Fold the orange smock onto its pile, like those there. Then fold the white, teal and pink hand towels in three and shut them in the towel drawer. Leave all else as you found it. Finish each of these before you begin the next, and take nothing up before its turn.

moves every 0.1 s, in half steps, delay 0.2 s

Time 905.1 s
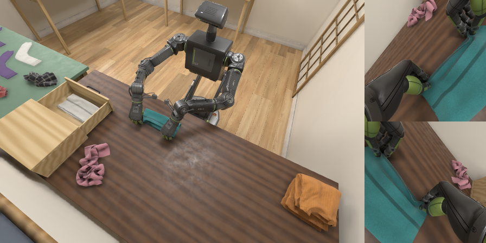C556 R447715395502600508483508402000t516539625i522554627m502549626r487547621l472549609e449684489 L490716372506600506571491569000t516461625i522447626m503447626r487453622l472451609e576680412

Lm501514492
R498500503 L504500501t505456474
R500490507 L506490502i497527486m501515492
R503476510 L509478504
R503466510 L510468507i497528486
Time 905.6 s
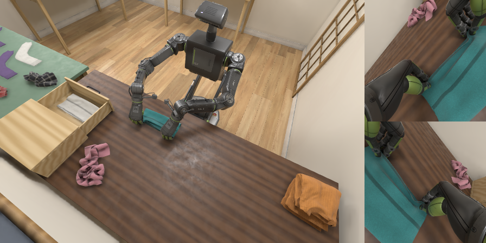C556 R447715395502600508483508402000t516539625i521554627m502549626r487547621l472549609e449683489 L490716372506600506571491569000t516461625i521447626m504447626r487453622l472451609e576680412

R502464511m503486492 L509462509
R503464512 L510462507
R505468511 L510466507
R503478507 L508478503
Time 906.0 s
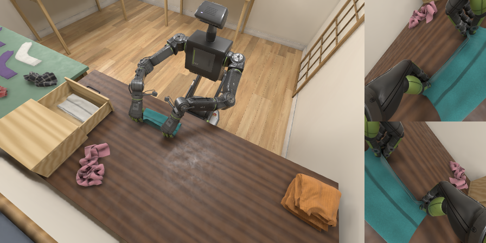C556 R448709397502600508483508402000t516539625i521554627m503549626r487547621l472549609e447681490 L491710374506600506571491569000t517459625i522446627m503448625r487453622l472451609e577678411

hold
hold
hold
hold
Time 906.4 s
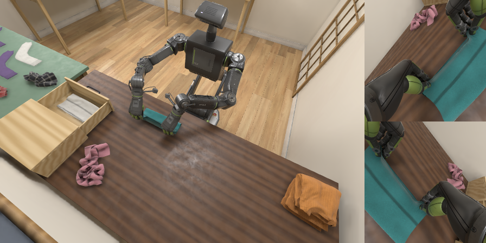C556 R448706398502600508483508402000t516539625i521554627m503549626r487547621l472549609e447680490 L492707375506600506571491569000t517459625i522446627m503449625r487453622l472451609e577677411

hold
R504476508499502502500 L509476501497502500500
R511458513 L513456507
R514448515496504502500 L514446508498502503500
R513448517 L514448508498504503500
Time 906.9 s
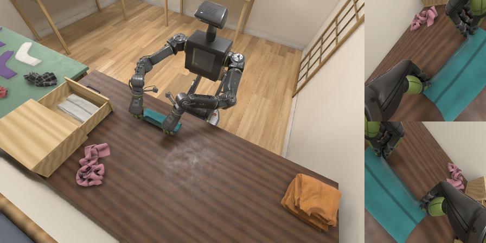C556 R449702399501600507482508402000t516539625i521554627m503549626r487547621l472549609e447679490 L493703376506600505572492569000t517459625i522446627m503449625r487453622l472451609e578675410

R514448515497502500500 L514446508
R514448515497502500500 L514446508497502500500
R515442513497502500500 L517442507496502502500
R516438512496502502500 L519438508497502505500
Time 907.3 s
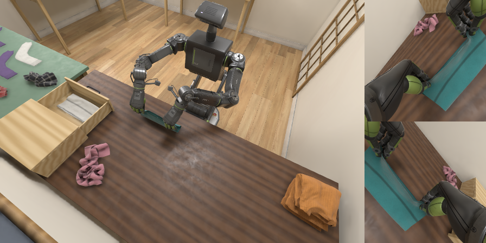C556 R452692401501600505480505402000t516539625i521554627m503549626r487547621l472549609e445676491 L495693377505600504574494567000t517459625i522446627m503449625r487453622l472451609e580671409

R519436511496500502500 L521438508498500503500
R520436510496500502500 L523436509498500503500e513468495
R519436508496500502500 L523436509496500502500
R519436511494500501500 L523436509496500502500
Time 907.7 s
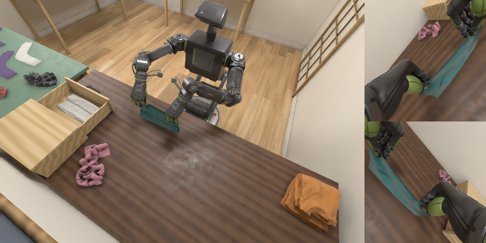C556 R456679403500600502479502402000t516539625i521554627m503549626r487547621l472549609e445670489 L498680379502600502574497567000t517459625i522446627m503449625r487453622l472451609e582666408

R521440512494500501500 L523440509497500505500
R521446512494500501500e501470498 L525444510497500505500e508488499
R522446514494500501500 L526446511497500505500e517474497
R521448515496500502500 L525448513495500504500e521472498
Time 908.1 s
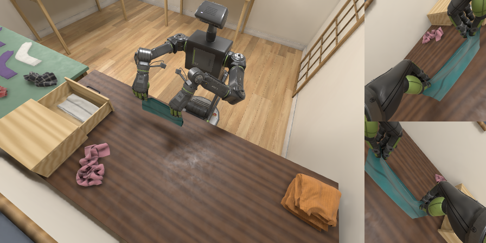C556 R460667405499600498479498402000t516539625i521554627m503549626r487547621l472549609e446664488 L503668381499600499574502567000t517459625i522446627m503449625r487453622l472451609e585661407

R522448514494500501500 L525446513495500504500
R522448514494500501500 L525448513497500505500
R522448514494500501500 L523448512497500505500
R522450514494500501500 L525452510
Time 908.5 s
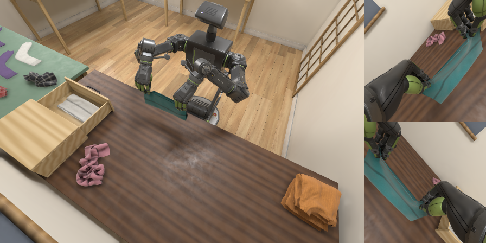C556 R465656408499600494479494402000t516539625i521554627m503549626r487547621l472549609e447659488 L507657383496600496574506567000t517459625i522446627m503449625r487453622l472451609e588655407

R513468509 L517468507499500502500
R504488505 L507488505499500502500
hold
hold
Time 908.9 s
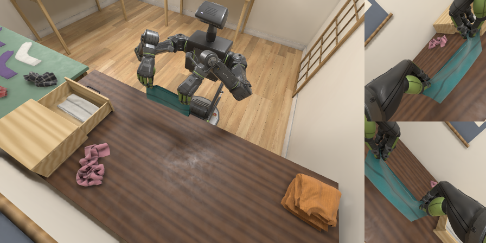C556 R468650409498600491479491403000t516539625i521554627m503549626r487547621l472549609e448655487 L510650385494600495574508567000t517459625i522446627m503449625r487453622l472451609e590653407

hold
hold
hold
hold
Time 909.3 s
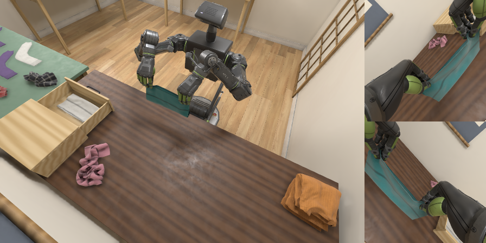C556 R467650409498600491479491403000t516539625i521554627m503549626r487547621l472549609e448655487 L510650385494600495574508567000t517459625i522446627m503449625r487453622l472451609e590653407

B500498500
B502493500
B504486500
B507478500
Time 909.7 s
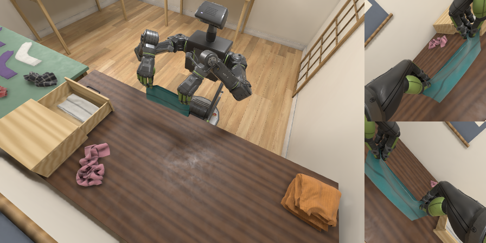C556 R467649409498600491479491403000t516539625i521554627m503549626r487547621l473549609e447655487 L510650385494600495574508567000t517459625i522446627m503449625r487453622l472451609e589653408

B509470500
B511463500
B513456500
B514451500
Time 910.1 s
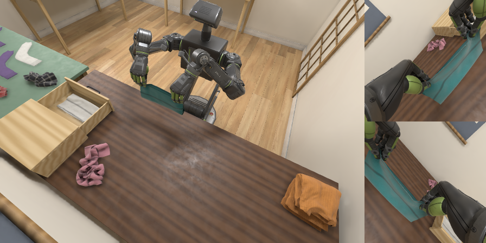C556 R454650412498600492479491403000t516539625i521554627m503549626r487547621l472549609e434655490 L497651388494600495574508567000t517459625i522446627m503449625r487453622l472451609e576653410

L499498502 B516446500
B517442499
B518438500
B519435500
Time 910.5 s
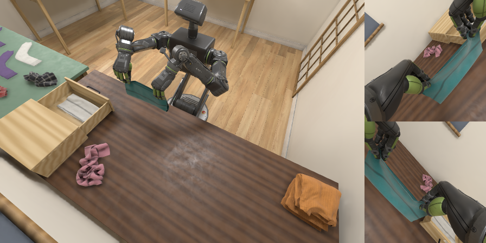C556 R434650417498600491479491403000t516539625i521554627m503549626r487547621l473549609e417655494 L477650392494600495574508567000t517459625i522446627m503449625r487453622l472451609e560653414

B520432500
B520432499
B520432500
B520432500
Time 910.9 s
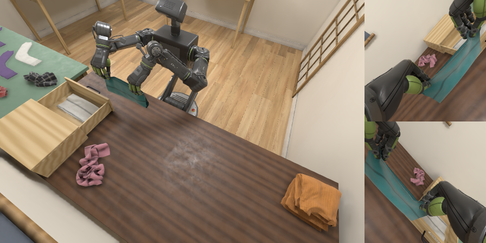C556 R401650425498600491479491403000t516539625i521554627m503549626r487547621l472549609e382655503 L444651400494600495574508567000t517459625i522446627m503449625r487453622l472451609e524653423

B519434500
B519436500
B518439500
B517442499
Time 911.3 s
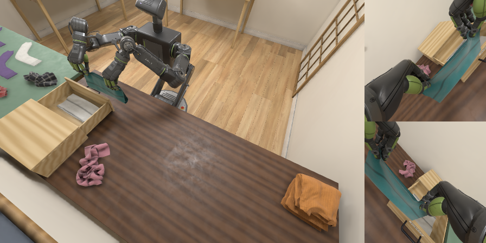C556 R375650431499600491479491403000t516539625i521554627m503549626r487547621l472549609e359655508 L418651407494600495574508567000t517459625i522446627m503449625r487453622l472451609e501653428

B515448499
B514454500
B512459500
B510465500
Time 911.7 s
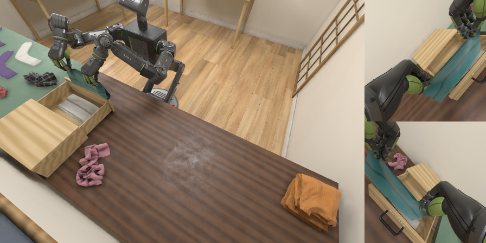C556 R350650437499600491479491403000t516539625i521554627m503549626r487547621l472549609e334655514 L393651413494600494574508566000t517459625i522446627m503449625r487453622l472451609e476653434

B508473500
B506480500
B504487500
hold
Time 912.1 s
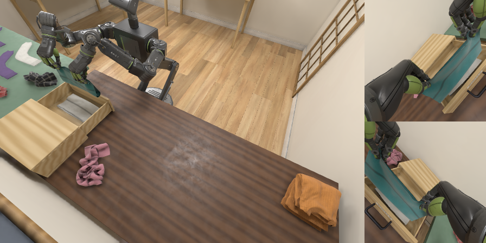C556 R335650441499600491479491403000t516539625i521554627m503549626r487547621l472549609e316655518 L378650416494600494574508566000t517459625i522446627m503449625r487453622l472451609e458653438

hold
hold
R502498501 L502498501 B500500500
hold
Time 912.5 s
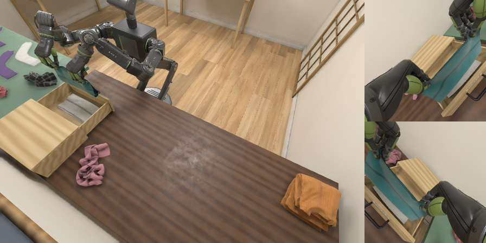C556 R334650441498600491479491403000t516539625i521554627m503549626r487547621l472549609e315655519 L377650416494600495574508567000t517459625i522446627m503449625r487453622l472451609e457653439

hold
hold
hold
hold
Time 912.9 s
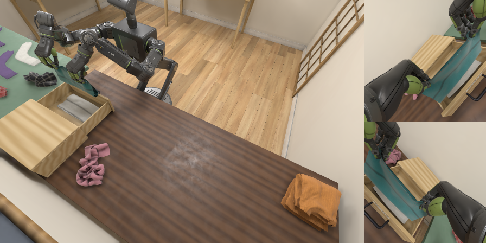C556 R334650441498600491479491403000t516539625i521554627m503549626r487547621l472549609e315655519 L376651416494600495574508567000t517459625i522446627m503449625r487453622l472451609e456653439

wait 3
R494508501 L496510502
R490520500 L490520500
R486526500 L486526500
R486526500 L486526500
